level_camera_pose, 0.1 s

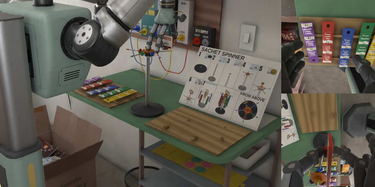R 104 332 1354, 1 100 0, -72 1 -69, 13, tips 0 -16 144, 23 78 145, 0 15 146, -23 78 145. L -205 500 1818, -1 100 0, 66 1 -75, 95, tips 0 57 145, 23 -55 146, 0 -55 147, -23 -55 147. Base. Camera 682, 0 37 93, 100 0 0
R526583588501600500428501431013t500500500i500500500m500500500r500500500 L449625705499600500566501425095t500500500i500500500m500500500r500500500 B500500500

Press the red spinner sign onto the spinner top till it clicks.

R518581601500600500432501427000t500507497i500499500m500488495r500499500 L449625705499600500566501425096
